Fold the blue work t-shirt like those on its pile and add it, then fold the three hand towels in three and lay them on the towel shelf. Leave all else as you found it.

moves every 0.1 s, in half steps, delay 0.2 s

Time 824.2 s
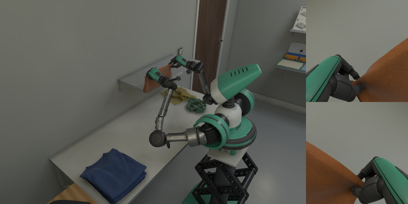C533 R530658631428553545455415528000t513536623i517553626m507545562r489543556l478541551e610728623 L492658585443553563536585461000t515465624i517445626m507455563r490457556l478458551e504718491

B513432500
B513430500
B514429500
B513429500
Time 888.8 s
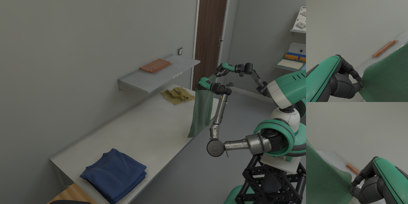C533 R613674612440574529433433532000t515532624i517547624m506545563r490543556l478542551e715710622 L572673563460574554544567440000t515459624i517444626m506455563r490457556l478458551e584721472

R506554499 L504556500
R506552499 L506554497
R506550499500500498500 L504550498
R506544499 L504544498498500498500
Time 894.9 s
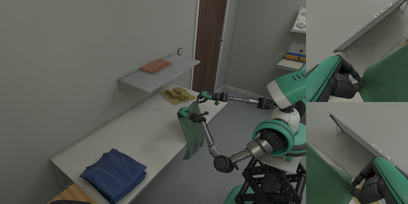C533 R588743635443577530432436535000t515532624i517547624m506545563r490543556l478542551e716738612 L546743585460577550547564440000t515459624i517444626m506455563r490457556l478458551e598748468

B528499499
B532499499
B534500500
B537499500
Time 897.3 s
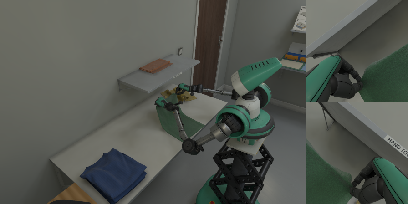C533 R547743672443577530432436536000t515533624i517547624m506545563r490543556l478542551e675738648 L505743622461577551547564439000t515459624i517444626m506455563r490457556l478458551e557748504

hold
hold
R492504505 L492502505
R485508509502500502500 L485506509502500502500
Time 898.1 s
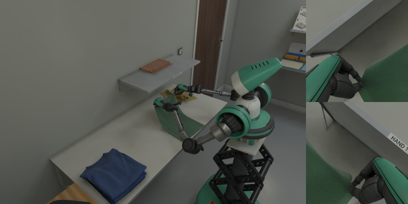C533 R543745674442575531434434536000t515533624i517547624m506545563r490543556l478542551e671740647 L501745625459575552546566441000t515459624i517444626m506455563r490457556l478458551e557749508

R466516521503502506500 L466516521504498504500
R466516523505502506500 L466516521506496503500
R468514523 L468514521507496505500
R472514521502502504500 L472514519
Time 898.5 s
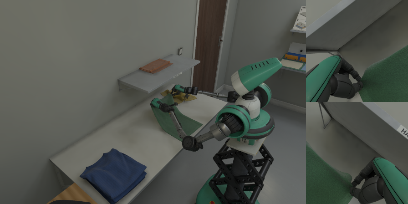C533 R536748679440573533437431535000t515533624i517547624m506545563r490543556l478542551e666741644 L495748629457573553546568443000t515459624i517444626m506455563r490457556l478458551e557748512

R475512516502502504500 L475510516504498504500
R481510512502502504500 L479508512
R491504507
hold
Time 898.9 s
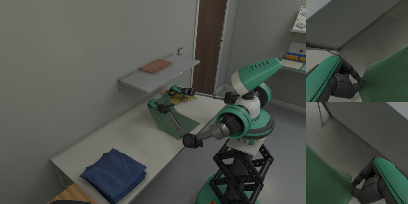C533 R530751683438570535439429535000t515533624i517547624m506545563r490543556l478542551e659742641 L489751633454570555545571446000t515459624i517444626m506455563r490457556l478458551e559748518

hold
hold
hold
hold
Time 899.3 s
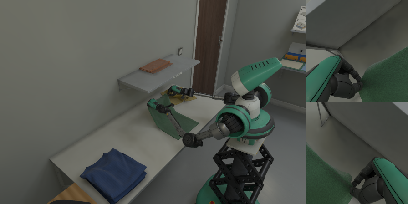C533 R529752683438570536440428535000t515533624i517547624m506545563r490543556l478542551e657743640 L488751634454570555545572447000t515459624i517444626m506455563r490457556l478458551e559748519

hold
L500500500
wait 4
L500498498
R500500500 L500500498
R502508498 L500508498
R504516496500502500500 L500516498
R506522495500504500500 L500520498
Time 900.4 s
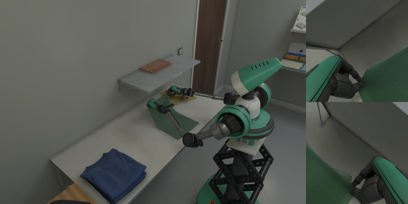C533 R529752683438570536440428535000t515533624i517547624m506545563r490543556l478542551e657743640 L488752634454570555545572447000t515459624i517444626m506455563r490457556l478458551e559748519

R505524493 L502522496500502500500
R507524491500504498500 L502526496
R509526489500504498500 L501528494498502500500
R511528489500504498500 L503528494498502498500
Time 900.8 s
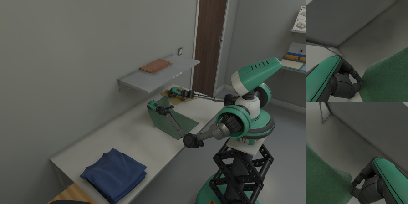C533 R530757682439570537440429536000t515533624i517547624m506545563r490543556l478542551e658746638 L488756633454570555545572446000t515459624i517444626m506455563r490457556l478458551e560749519

R513530487500504498500 L505528492
R515526483498506498500e511516489 L507528489498502498500
R516524480498506498500 L511526487
R520524478498504496500 L515522483498502498500
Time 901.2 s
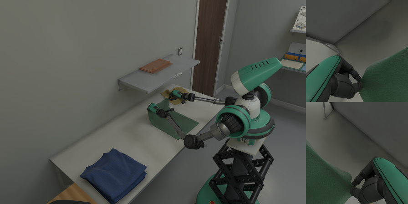C533 R533763680441571538440430538000t515533624i517547624m506545563r490543556l478542551e659750634 L489763632456571555545571445000t515459624i517444626m506455563r490457556l478458551e561751518

R524524474498504496500 L518524478496500496500
R526524474498504496500 L522524476496500496500
R526524474498504496500 L524524478496502496500
R526524476498504496500 L522524478
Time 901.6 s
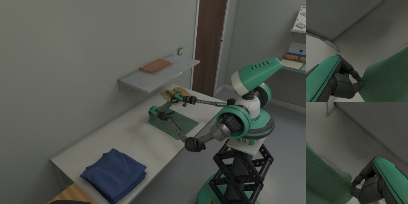C533 R538769674444573539440432542000t515533624i517547624m506545563r490543556l478542551e664754631 L493769628458573553546568443000t515459624i517444626m506455563r490457556l478458551e563754513

R526524476 L520524478498500498500
R526524476498502498500 L520524478498498498500
R526522476 L520522480498498498500
R526522476500502496500 L520520480
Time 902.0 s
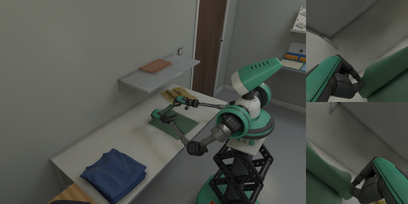C533 R542773669446575539440434544000t515533624i517547624m506545563r490543556l478542551e667757629 L497773624459575552546566441000t515459624i517444626m506455563r490457556l478458551e565756509

R524522478500502496500 L520520480498500498500e510510477
R522520478 L518520480e510508477
R522520480498502498500 L519520482498498498500e512510481
R520518480 L519518482498498498500e517510484
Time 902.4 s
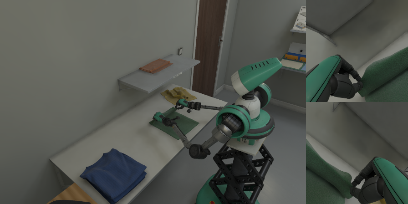C533 R548778665448576539439435545000t515533624i517547624m506545563r490543556l478542551e672760626 L501778620459576551548565441000t515459624i517444626m506455563r490457556l478458551e569759505

R519516482498502498500 L517516484498498498500e517510486
R517514484 L515514487
R515514487 L513514487498498498500
R513512487500502498500 L511510489
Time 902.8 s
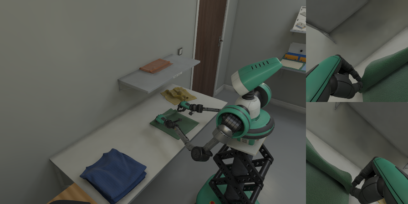C533 R552782661449577539439436547000t515533624i517547624m506545563r490543556l478542551e676762624 L505782616459577549549564440000t515459624i517444626m506455563r490457556l478458551e572761501

R511508491 L509508491
R505504493
hold
hold
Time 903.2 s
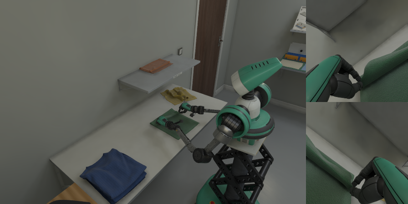C533 R554784658450578539439437548000t515533624i517547624m506545563r490543556l478542551e679764622 L507784614460578548550563440000t515459624i517444626m506455563r490457556l478458551e574763499

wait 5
L500500500
R502502500 L500502498
R504506500498500498500 L502506498
R504510498 L504510496498500498500
R504510498 L504510496
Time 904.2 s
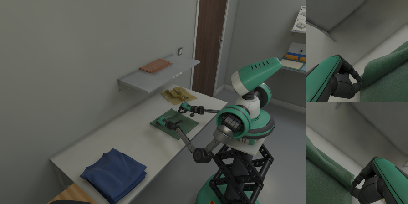C533 R554784658450578539439437548000t515532624i517547624m506545563r490543556l478542551e679764621 L507784614460578548550563440000t515459624i517444626m506455563r490457556l478458551e574763499

R504510498500500498500e503498506 L502508496
hold
hold
hold
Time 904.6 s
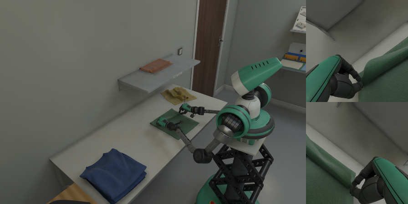C533 R555786657451579538438438548000t515532624i517547624m506545563r490543556l478542551e679764622 L508786613460579547550562440000t515459624i517444626m506455563r490457556l478458551e575763499

hold
R502498500
Rt502521493i503483491m500500501r500500501l500500501 L502498498t502483493i503520491m500500502r500501501l500500501
R504496498t501509497i500500498m500499506r500499504l501497503 L504496498t501497498i500506497m500503504r500502503
R504494498t500498500i498515501m500499509r501497507l501498507 L504494496t500510500i498493499m500501509r500502508l501502504
R504494498t500495501i497518501m500501507r500498505l501498507 Lt500513501i498490500m500500506r500501505l501502507
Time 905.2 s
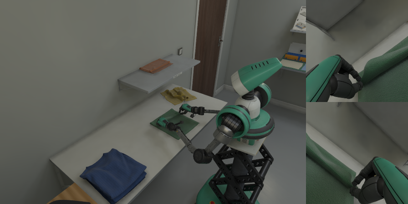C533 R555786657452579538438438548000t515533624i518548624m506544565r490542557l478541552e680764622 L508786613460579547550562440000t515459624i517444626m506456564r490458557l478458552e575764498

R504496498t500493501i498517501m500501504 L504496498t500513501i498489500m500500504
R504496496i499508500m500500502r500500502 L504496498t500506501i499494501m500500502r500500502
Rt500499500i500501500r500500502l500500501 L504496498i500499500m500500502l500500502
Rm500499501r500500502 Lt500499500m500500502r500500502
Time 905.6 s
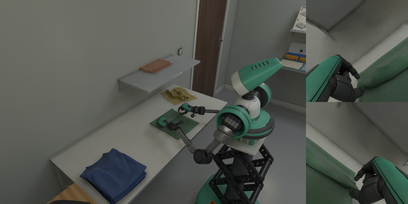C533 R556785657452579538438439548012t515529624i515566625m506545572r490540562l479539558e680763622 L508785613460579547550562440011t515472624i515434625m507457571r490459563l479461558e575764498

R500498498m500499501r500500502 Lm500500502r500500502
Rr500500502
Lr500501501
hold
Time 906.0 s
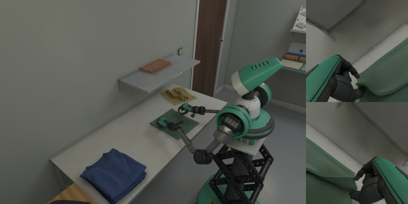C533 R556785657452579538438438548011t515528624i515566625m506543574r490540565l478539559e681764622 L509785612460579547550562440011t515472624i515434625m507457573r490459565l479461560e575764497

hold
R507498493498500500500 L507498493498500498500
R515498485498500498500 L517498484
R522498478498500496500 L524496476498500498500
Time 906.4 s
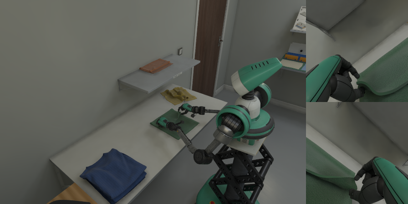C533 R556785656452579538438439548011t515528624i515566625m506543574r490540566l478539559e681764622 L509785612460579547550562440011t515472624i515434625m507457574r490460566l479461560e575764497

R528496473498500496500 L528494471496500496500
R530492471495500494500 L531492469493500495500
R530492471493500491500 L533492469491500493500
R528488471491500487500 L532488471489500491500
